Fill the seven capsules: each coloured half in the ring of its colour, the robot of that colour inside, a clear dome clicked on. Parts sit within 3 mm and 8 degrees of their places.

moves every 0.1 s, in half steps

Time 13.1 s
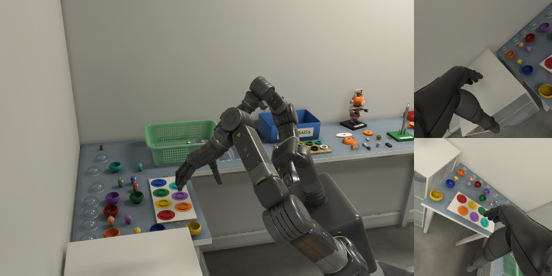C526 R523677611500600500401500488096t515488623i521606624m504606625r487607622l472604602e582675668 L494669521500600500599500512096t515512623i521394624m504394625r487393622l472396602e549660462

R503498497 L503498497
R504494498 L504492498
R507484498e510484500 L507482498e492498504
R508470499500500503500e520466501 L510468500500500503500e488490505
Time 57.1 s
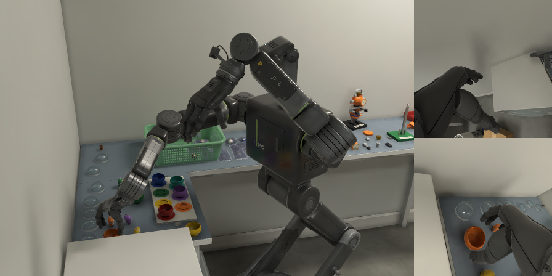C526 R417730547499600500416500554068t515505624i524588626m506588626r490540566l478539559e465660606 L497615495500600500584500554096t515512623i521394624m504394625r487393622l472396602e575616485

hold
hold
R500498503
R499498504
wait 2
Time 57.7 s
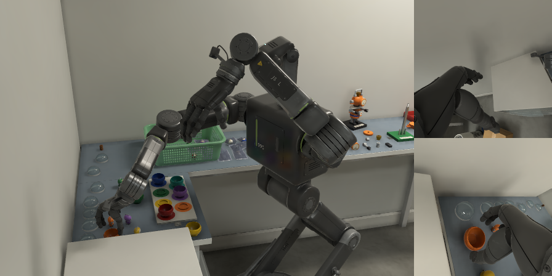C526 R417730547499600500416500554068t515505624i524588626m506588626r490540566l478539559e464660606 L497615495500600500584500554096t515512623i521394624m504394625r487393622l472396602e575616485

hold
R502514504t500503500i500498500m500497500
R502530504501500498500t500505500i500496500m500495500
R502534504t500505500
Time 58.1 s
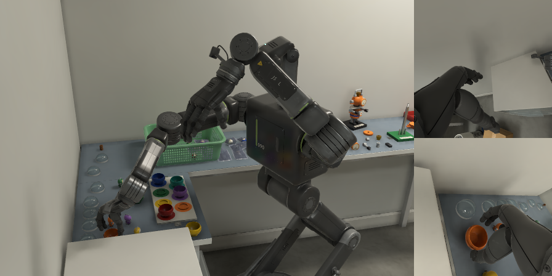C526 R417734547500600500416500554062t515508624i524586626m506585626r490540566l478539559e465662606 L497615495500600500584500554096t515512623i521394624m504394625r487393622l472396602e575616485

R502522501t500505500i500496500m500495500
R500510503t500505500i500496500m500495500
Ri500496500m500495500
Rt500504500i500495500m500494500
Rt500499500i500495500m500499500
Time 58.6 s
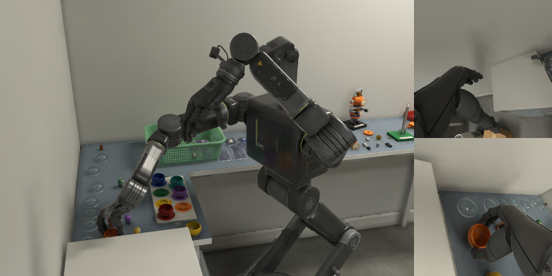C526 R417736547500600501416500554052t515512624i524580626m506579626r490540566l478539559e465664605 L497615495500600500584500554096t515512623i521394624m504394625r487393622l472396602e575616485

Ri500495500
Rt500505500i500498500m500497499
R502496501t501515498i499496499m500493498r500500497l501500498
R503480503t501523497i499493499m500489497
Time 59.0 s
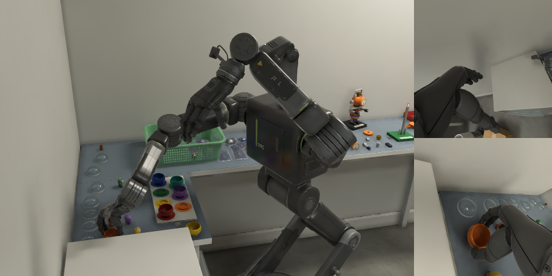C526 R417736547500600501416500554050t515513624i524579625m506578625r490540565l479540559e465664605 L497615495500600500584500554096t515512623i521394624m504394625r487393622l472396602e575616485

R506460505i499491499r500500497l501500497
R514436514499498502500t501521497i499489499m500488498r500500497
R530426527500492500500m500488497r500500497l501500498
R554438547500486500500r500500497l500500498
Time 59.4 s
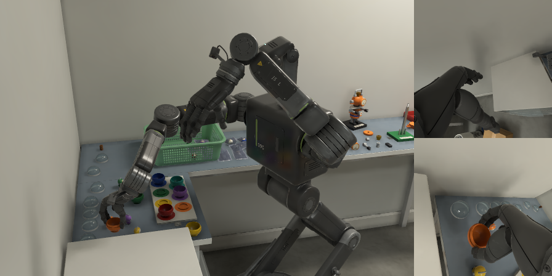C526 R421724550499600500414499551049t515513624i524578626m507578625r490540561l479540556e462657610 L497615495500600500584500554096t515512623i521394624m504394625r487393622l472396602e575616485

R576464565501482498500t502522496r500500497l500500498
R588486576500478497500
R590494577500478497500r500501497l500501498
R592498577501478498500
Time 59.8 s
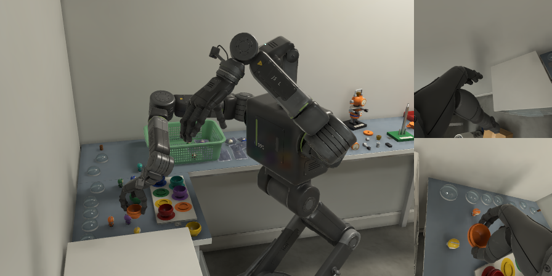C526 R438721564500600500408500538049t515514624i524578626m507578625r490541558l479540553e456649628 L497615495500600500584500554096t515512623i521394624m504394625r487393622l472396602e575616485

R594500578501478498500
R592500577501478498500r500501499l500501498
R592500577501478498500
R591500575500478500500e499490551
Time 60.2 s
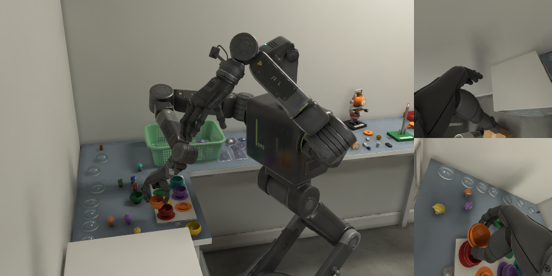C526 R454721578499600500403499526049t515514624i524578626m507578625r490542557l478541551e454647642 L497615495500600500584500554096t515512623i521394624m504394625r487393622l472396602e575616485

R592500574501480498500r499501499
R592506574501480498500
R586514571501480498500
R565532554501482498500
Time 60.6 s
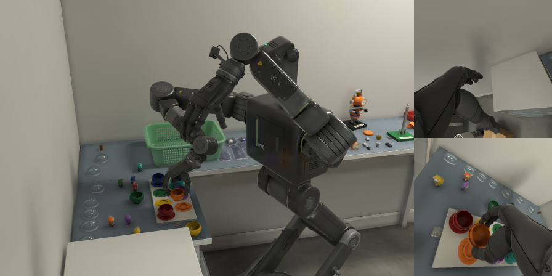C526 R473723594499600500401499510049t515514624i524578626m507578625r490542556l478541551e454648649 L497615495500600500584500554096t515512623i521394624m504394625r487393622l472396602e575616485

R540540533501486498500
R517530514501492498500
R506512505
hold
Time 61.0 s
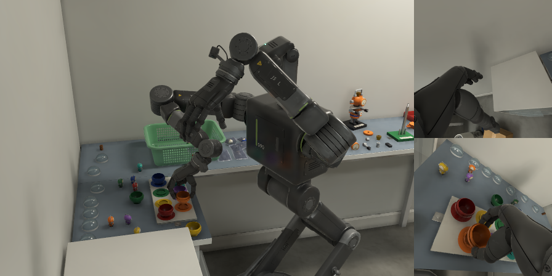C526 R476728596500600500400500505049t515514624i524578626m507578625r490542556l478541551e454652650 L497615495500600500584500554096t515512623i521394624m504394625r487393622l472396602e574616485

hold
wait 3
R501498498
hold
hold
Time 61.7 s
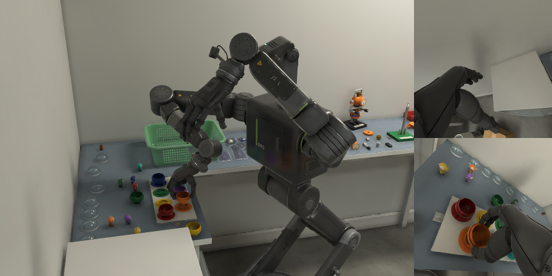C526 R476728596500600500400500505049t515514624i524578626m507578625r490542556l478541551e454652650 L497615495500600500584500554096t515512623i521394624m504394625r487393622l472396602e574616485

hold
R500514503
R500528503
R502530504
R502518501499500502500
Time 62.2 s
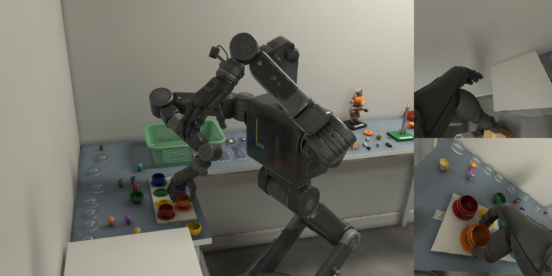C526 R476732596500600500400500505049t515514624i524578626m507578625r490542556l478541551e454654649 L497615495500600500584500554096t515512623i521394624m504394625r487393622l472396602e574616485

hold
hold
R502498501
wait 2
Rt501511499i499495499m500494499
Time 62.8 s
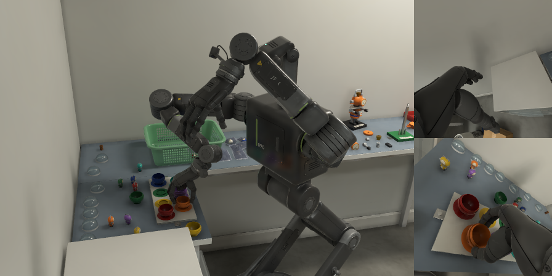C526 R476734596500600500400500505049t515514624i524578626m507578625r490542556l478541551e454655649 L497615495500600500584500554096t515512623i521394624m504394625r487393622l472396602e574616485

R502500501t500499500i500499500m500499500
Ri500501500m500501500
R502502501t500499500i500502500m500502500
R502502501t500499500i500503500m500503500
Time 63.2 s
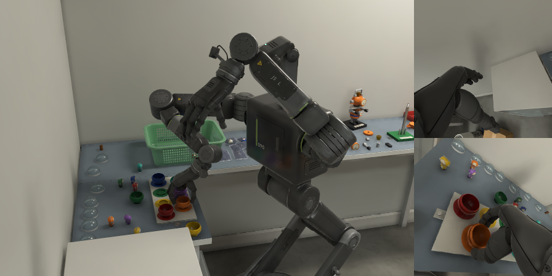C526 R476734596500600500400500505054t515511624i524580626m507580626r490542556l478541551e454655649 L497615495500600500584500554096t515512623i521394624m504394625r487393622l472396602e574616485

R502500501t500498500i500503500m500503500
R503484500t500493500i500508500m500508500r500500503l500500502
R504466495500498500500t500494500r500499504l500499503
R508452478500490500500t500496500r501497504l501498506
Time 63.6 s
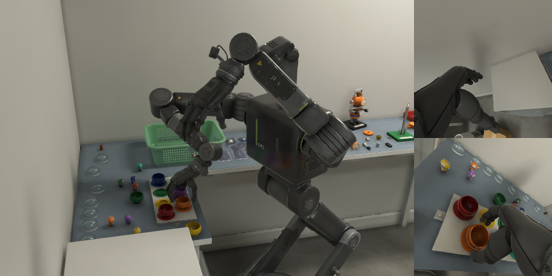C526 R476730595500600500400500504067t515505624i524588626m507587626r490542559l478541553e454654649 L497615495500600500584500554096t515512623i521394624m504394625r487393622l472396602e574616485

R513450456500480500500r500499505
R522466430500472500500l500500503e502470444
R527484411500466500500r500500504l500500502e504480426
R530496398500464500500r500500502l500500502e508492415
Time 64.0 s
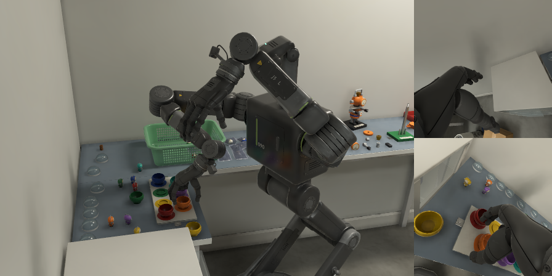C526 R480725581500600500401500484068t515505624i524588626m507588626r490540564l478540558e455648640 L497615496500600500584500554096t515512623i521394624m504394625r487393622l472396602e575615485

R530498398499464502500r500500502l501499502e512494416
R530500398499464502500r500500502e513500425
R529502405498466499500e516500433
R522516430498470499500
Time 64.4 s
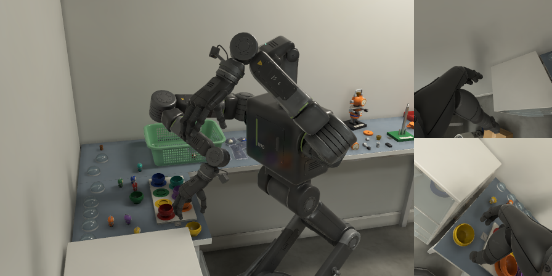C526 R486725561500600500408500461068t515505624i524588626m507588626r490540566l479539559e457648624 L497615495500600500584500554096t515512623i521394624m504394625r487393622l472396602e575615485

R515534460498478499500
R504528485499488502500
hold
hold
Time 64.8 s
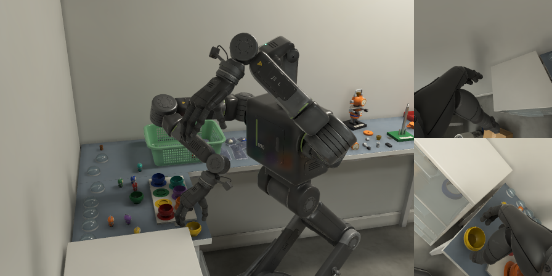C526 R487730557499600500411499454068t515505624i524588626m507588626r490540566l479539559e458651620 L497615495500600500584500554096t515512623i521394624m504394625r487393622l472396602e575616485

R502498504498500499500
hold
R500498503
R500506503t500505500i500496500m500495500
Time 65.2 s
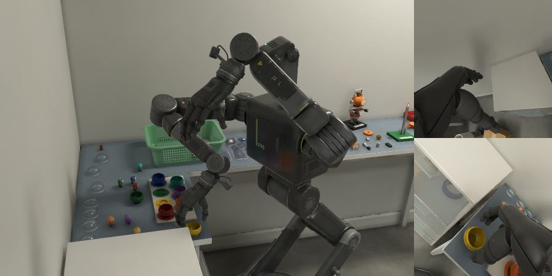C526 R487730557500600500411500454068t515505624i524588626m507588626r490540566l479539559e458651620 L497615495500600500584500554096t515512623i521394624m504394625r487393622l472396602e575616485

R500524503
R500532503t500505500i500496500m500495500
R500528503t500505500i500496500m500495500
R500516503t500504500i500496500m500495500
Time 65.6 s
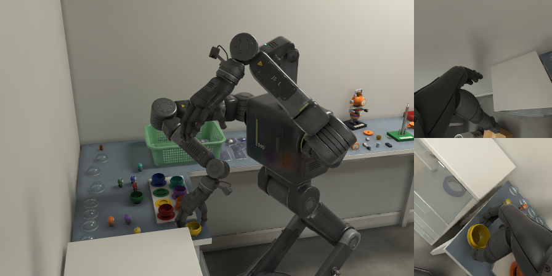C526 R487736558500600500411500454056t515511624i524583626m507581626r490540566l479539559e458654620 L497615495500600500584500554096t515512623i521394624m504394625r487393622l472396602e575616485

Rt500504500i500495500m500495500
Rt500499500i500495500m500498500
R502498501i500495500m500500499
Ri500498500
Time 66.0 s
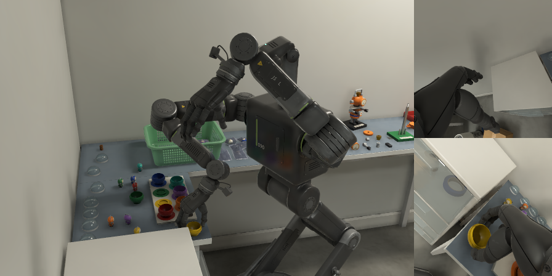C526 R487736557500600500411500454053t515510624i524578626m507579625r490540566l479539559e458655619 L497615495500600500584500554096t515512623i521394624m504394625r487393622l472396602e575616485

R500496503t500509499i499498499m500496499r500500499
R499482504t501518498i499495499m500492499r500500497l500500498
R496462507t501523497i499491499m499490498l501500497
R486442523500502500500t501520497i499490499m499490498r500500497
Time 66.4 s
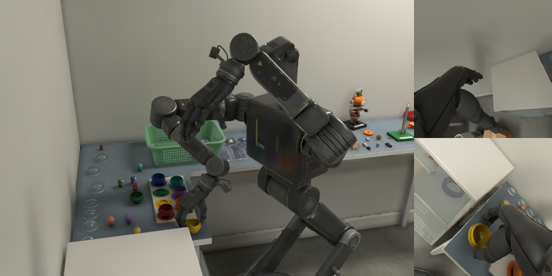C526 R487732558500600499411500454049t515514624i524578625m506579625r490540564l479539557e458653621 L497615495500600500584500554096t515512623i521394624m504394625r487393622l472396602e575616485

R474434541500506500500t501521497i499489499m500488498r500500497l501501497
R456442565500514500500r500500497
R446458580500518500500r500500497l500500498
R439476592501520498500r500500497l500500498
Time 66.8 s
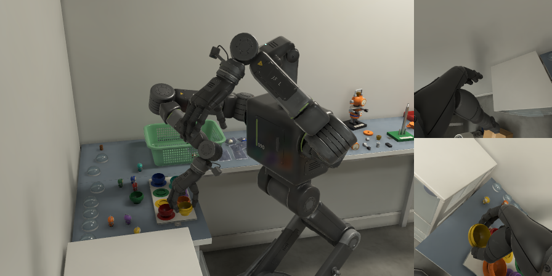C526 R478722571500600499407500463049t515513624i524578626m507578626r490540560l479540555e455645635 L497615495500600500584500554096t515512623i521394624m504394625r487393622l472396602e575616485

R438490594501520498500
R436498595500520500500m499489497r500501497l500501498
R436502595500520500500
R439508592500520500500e520504610
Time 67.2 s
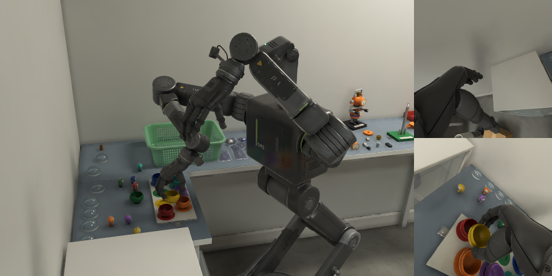C526 R465722590501600499403501476049t515513624i524577626m506578625r490541557l479540552e456645659 L497615496500600500584500554096t515512623i521394624m504394625r487393622l472396602e575616485

R441518586500520500500r500501499l500501499
R455528567502518501500
R471536544502514501500
R488526521r499501499l500501499
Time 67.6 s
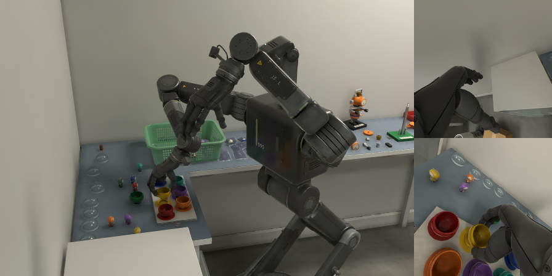C526 R457727601501600500401501486049t515513624i524577626m506578625r490541557l478541551e459648674 L497615496500600500584500554096t515512623i521394624m504394625r487393622l472396602e575616485

hold
hold
hold
hold
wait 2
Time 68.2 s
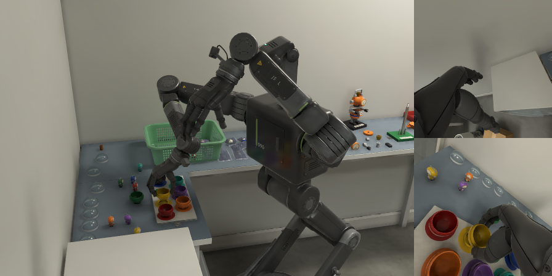C526 R456728602500600500401500487049t515513624i524577626m506578625r490542556l478542551e459649675 L497615496500600500584500554096t515512623i521394624m504394625r487393622l472396602e574616485

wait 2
R501512498
R501526498
R501528498
R501518498
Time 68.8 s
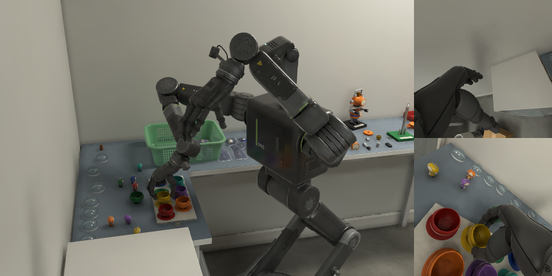C526 R456732602500600500401500487049t515513624i524577626m506578625r490542556l478542551e459651673 L497615496500600500584500554096t515512623i521394624m504394625r487393622l472396602e574616485

hold
hold
hold
R502500501t500516498i499492499m500491498r500501500
Rt500505500i500497500m500497500
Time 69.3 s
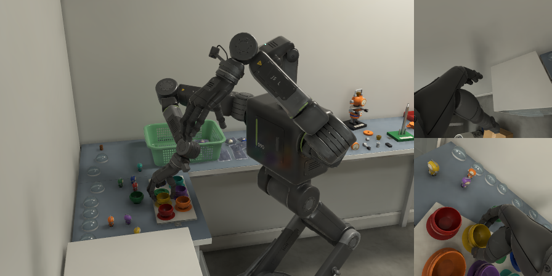C526 R456734601500600500401500487049t515513624i524577626m506578625r490542556l478542551e458651673 L497615496500600500584500554096t515512623i521394624m504394625r487393622l472396602e574616485

Rt500499500i500501500m500501500r500499500
R503500500t500499500r500499500e500508503
R503502500t500499500i500502500m500502500e501514506
R502500501t500498500i500503500m500502500e502516507
